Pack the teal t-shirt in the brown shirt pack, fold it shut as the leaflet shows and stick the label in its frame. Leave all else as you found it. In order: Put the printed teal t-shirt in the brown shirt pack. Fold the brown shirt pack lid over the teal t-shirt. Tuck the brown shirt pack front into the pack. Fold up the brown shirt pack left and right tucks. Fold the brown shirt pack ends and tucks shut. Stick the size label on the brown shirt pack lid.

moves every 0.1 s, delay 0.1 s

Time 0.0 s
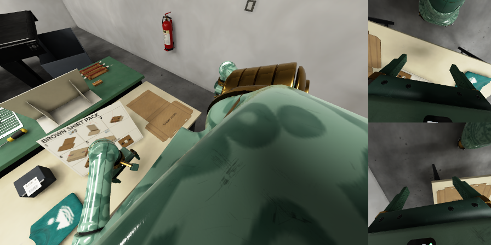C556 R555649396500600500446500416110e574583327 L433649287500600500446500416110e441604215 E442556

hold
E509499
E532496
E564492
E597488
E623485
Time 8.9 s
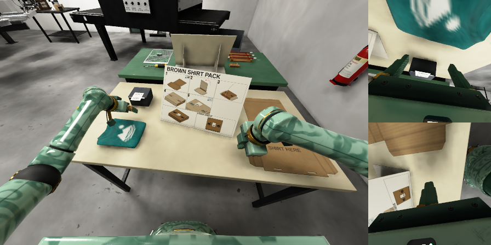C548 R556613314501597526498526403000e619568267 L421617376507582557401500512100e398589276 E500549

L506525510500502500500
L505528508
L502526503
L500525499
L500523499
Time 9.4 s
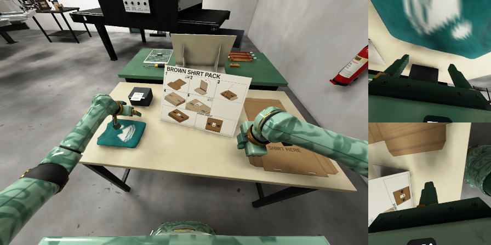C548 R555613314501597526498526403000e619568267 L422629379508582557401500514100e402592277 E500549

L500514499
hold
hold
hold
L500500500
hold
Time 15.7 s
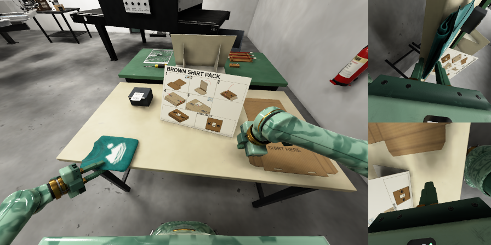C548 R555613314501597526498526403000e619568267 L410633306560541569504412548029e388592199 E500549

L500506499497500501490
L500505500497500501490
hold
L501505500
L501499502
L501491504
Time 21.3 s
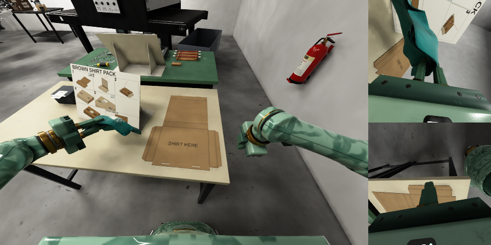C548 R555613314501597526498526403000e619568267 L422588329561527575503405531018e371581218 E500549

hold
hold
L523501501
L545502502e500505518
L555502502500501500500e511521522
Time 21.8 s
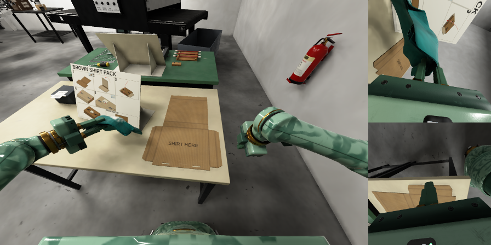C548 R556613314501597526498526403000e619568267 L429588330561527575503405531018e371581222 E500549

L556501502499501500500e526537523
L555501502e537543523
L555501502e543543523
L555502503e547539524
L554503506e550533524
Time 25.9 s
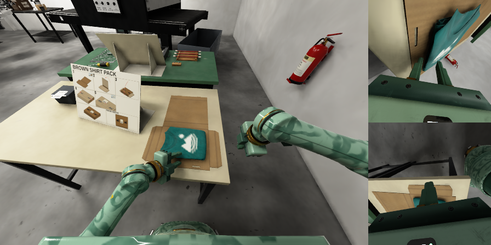C548 R555613314501597526498526403000e619568267 L492628309560556558507425565033e418614219 E500549

L484486489e485495491
L478477498e481495502
L476474506e479495511
L476476512500500501466e480495518
L478483519497497504500e490500527
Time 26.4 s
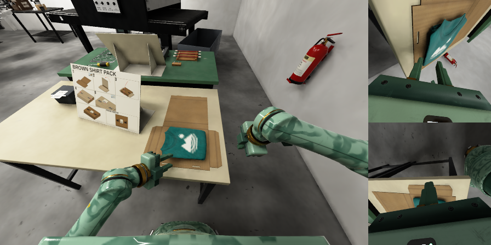C548 R556613314501597526498526403000e619568267 L482619307559556558507425565033e408611220 E500549

L479490527494494507500e501504536
L481496533493492509500e508504543
R499501503 L482500537493492510500e510502545
R493505517502501500500 L482501538493492510500e511499545
R486510532504502500500 L482501538493492509500e511496544
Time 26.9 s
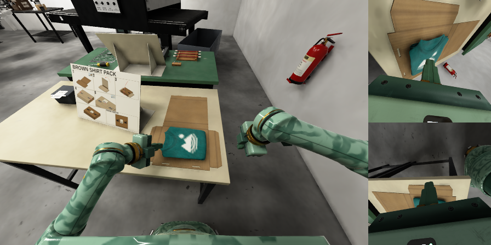C548 R555614316501597526498526403000e617569269 L471616324544569557509433574000e412612243 E500549

R484513540505502500500 L483503538493492509500e512494543
R483513542505502500500 L485505539493491510500e515493542
R484513541505503500500 L489508540492487509500e522492540
R483513541505503500500 L493512542492483508500e529490538
R483513541506502500500 L495515543492480508500
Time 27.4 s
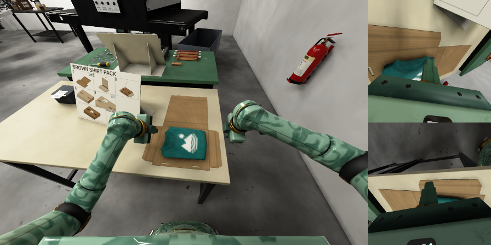C548 R547621337503594533493533406000e603577279 L464619345520583552504446584000e422608264 E500549

R483513541506502500500 L497517544492479508500
R485514539506502500500 L498518542492480508500
R486514534506502500500 L499518538493481507500
R490515522 L499518524496488505500
R495516510 L499517510
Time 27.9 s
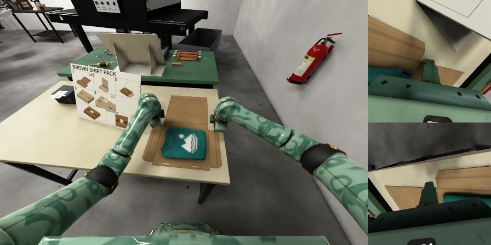C548 R540628356504591540490541409000e591581285 L463627366493591542481458589000e436598281 E500549

R498517502 L500518501
R500516499 L500518498
R500510499 L500511499
R500504499
hold
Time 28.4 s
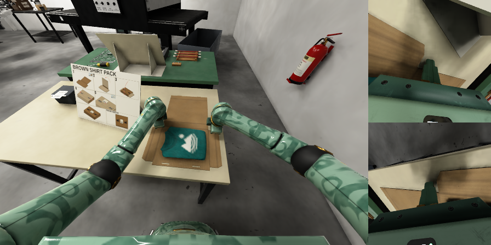C548 R538636359504590542490543410000e588584285 L463635369490590541479457588000e436597283 E500549

hold
R499503484495500500500 L499505486496504499500
R497503468491500501500 L499504473493508499500
R497503460490500501500 L498504465491509500500
R497503459489500501500 L498504464491509500500
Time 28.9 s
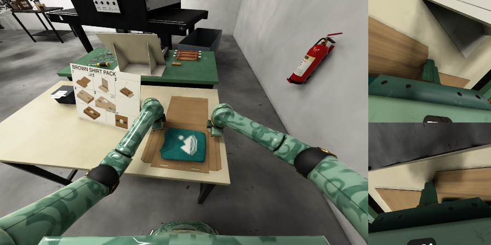C549 R537636351503593536490536407000e589584283 L463635362493593537485463592000e435600279 E500549

R498503460489500501500 L498504465491510499500
R498503460489500501500 L498504466491510499500
R497504459489500500500 L499503465490509500500
R498503462489500500500 L499503465490509500500
R498503475492500501500 L499503466491509500500
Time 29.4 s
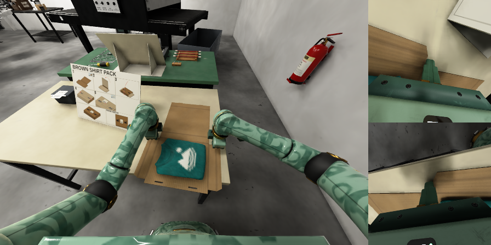C548 R536636331502598519489519402000e594585280 L462635345499597524501476597000e434606270 E500549

R500501489 L499503468491509500500
R500492497498500500500 L499502479493506500500
R501482502498501501540 L499500491
R502480506492508511540 L500490497
R502485508486515521532 L501479496499500498540
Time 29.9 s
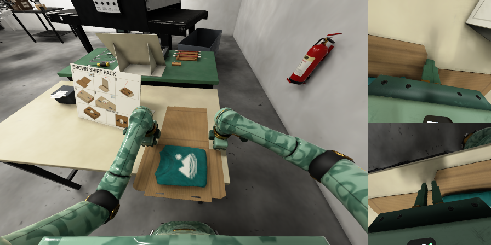C548 R536631328495599510483509402040e597582281 L461634335501599514511486598000e438609265 E500549

R503490509484518527500 L500481483497500492540e515503491
R503492509484519528500 L497489468495501486540e474507485
R503493509484519527500 L495494459494501483540e438505483
R502493509483519527500 L494496454493502482540e431501478
R503493509483519527500 L496497453492502481540e440497471
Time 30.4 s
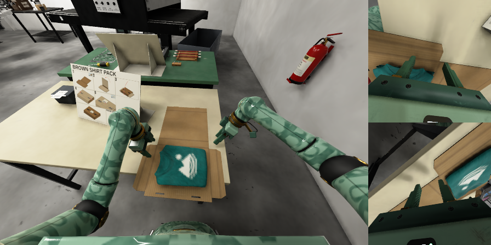C548 R537626333447585491457465417044e603582275 L459628319525597506510491599080e422611257 E500549

R504493509484519527500 L498496453492502481500e448495466
R503494509484519527500 L497495453493501481500e456493462
R502494509484519527500 L496496456493501482500
R502493509484519527500 L498497473495501489500
R503493509484519527500 L500499490498501496500
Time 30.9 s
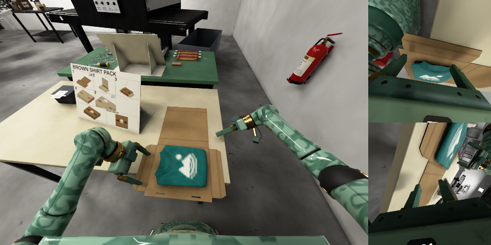C548 R539622339411545497462422450044e602588270 L457626297552585495510500599109e403609239 E500549

R503494509484519527500
R502495508485518525500e486522483
R501497505490511515500e488517488
R500499501496504506500e494507495
R499500500500501501500
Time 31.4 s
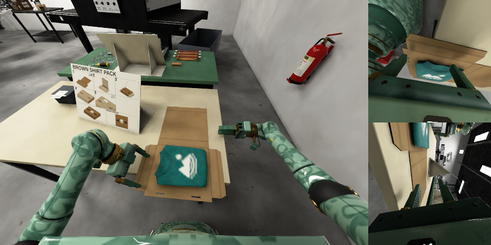C548 R540620342402513515483405475044e597596264 L457626297552585494511500599109e403609239 E500549

hold
hold
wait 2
L501499499
hold
hold
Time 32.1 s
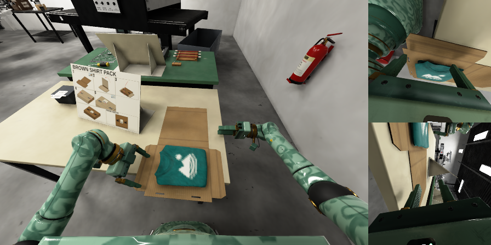C548 R540620342402513515483405474044e597596264 L458626297552585494511500599109e403609239 E500549

hold
R499499500 L498509501500499500500
L496518502
R498499500500499500500 L497521501
R498500500 L498518499501499500500
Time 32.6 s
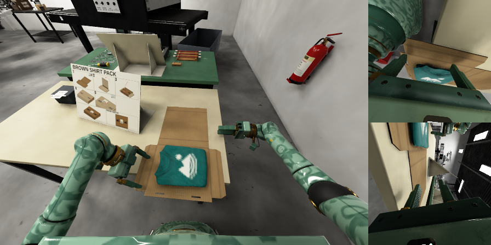C548 R540620342402513515483405474044e597596264 L457631297552585494510500599109e405610237 E500549

R498500501 L500511499505499499500e520508484
R498499500 L500503500510500499500e524509480
R498500501 L500503500512500500500
R498500501 L500503500513500500500
R498500501 L500503500513500499500
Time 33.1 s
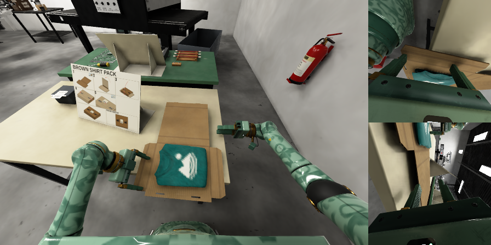C548 R538620343402513514483405474044e596596265 L456634297554583509510483598110e417614226 E500549

R496500501500499500500 L500504500511500499500
R485500502500499502500 L500504500507499500500
R474499503500499504500
R468500503500499504500
R470500503500499504500
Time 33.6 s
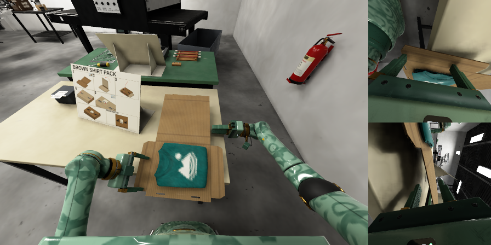C548 R529620344401509512488404474044e590598267 L456634297555581518510472596110e423615219 E500549

R481500502
hold
hold
R500500500500500500460
R500500500500500500460
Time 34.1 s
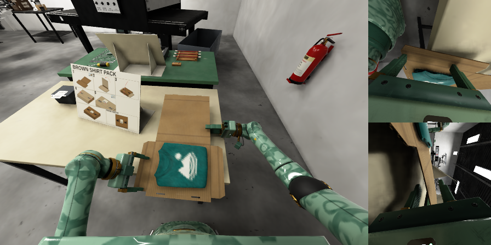C548 R524620345401507512490404474044e587599268 L456634297555581518510472596110e423615220 E500549

R500499500500500500460
hold
hold
R500502501
hold
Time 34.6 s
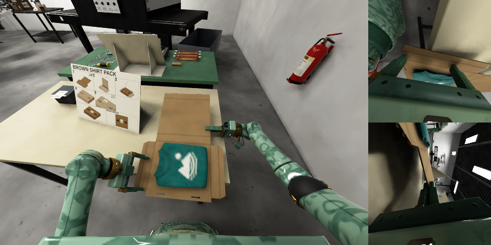C548 R524619344401505511492404474002e587599268 L456634297555581518509473596109e422615220 E500549

hold
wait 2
R500495498513500498500
R499489495525499499500 L500505501
R499486493529498500500
R499486492530498500500 L500506501
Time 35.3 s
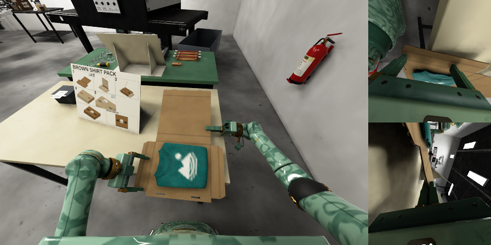C548 R524616343401502511492413452002e586601266 L456634297555581518510472596109e422615220 E500549

R499488491529498500500
R498490489527499499500 L500507501
R498491489526499498500
R498491488527499498500
R498492488527499498500
